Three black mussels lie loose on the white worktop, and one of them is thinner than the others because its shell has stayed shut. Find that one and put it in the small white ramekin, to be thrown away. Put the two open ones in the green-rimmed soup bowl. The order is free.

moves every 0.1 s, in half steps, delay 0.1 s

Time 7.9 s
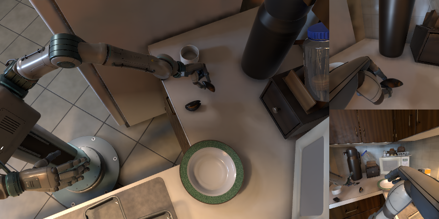C566 R418677289542563565591469471093t515490622i521603619m504605623r487605619l472601598e304658215 L526733380551577461439500421004t515471622i516437622m507467578r492471570l483470562e412653367

hold
hold
L499498502502500499500
L495484511519502491500
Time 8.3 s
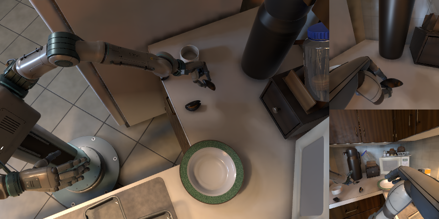C566 R418677289542563565591469471093t515490622i521603619m504605623r487605619l472601598e304658215 L526729380551577461439500421004t515471622i516437622m507467574r492471568l483469560e412652367

L490468520538504483500
L487462525548506482500t502492498i501506499r500500498
L486466527554506485500t502491497i501507498m500500498r500500497l501500500
L487472532555506494500t502489497i501509498m500500497r500500496l501500499e490538413
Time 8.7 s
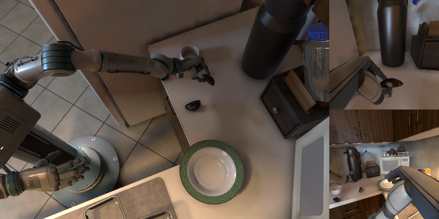C566 R418677289542563565591469471093t515490622i521603619m504605623r487605619l472601598e304658215 L524724385557579478438525426004t516471622i516437622m507467574r492471567l483469560e410652355

L487476534556508500500t501488496i501511497l501500498e493544426
L486482538554510506500t501487496i502513497m500500498e495538449
L485488541552508514500t501486495i502515496e500528471
L486492544550508522500m500501498
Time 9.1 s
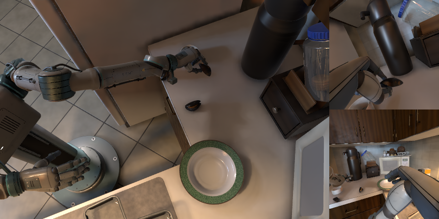C566 R418677289542563565591469471093t515490622i521603619m504605623r487605619l472601598e304658215 L521719393557581508433552447003t517470622i516437622m507467572r492471565l483469557e408659340

L486496544547510527500r499500498
L486502546543512532500
L485502548537512539500t501489497i502512498
L485504550531512546500t500494499i501507499
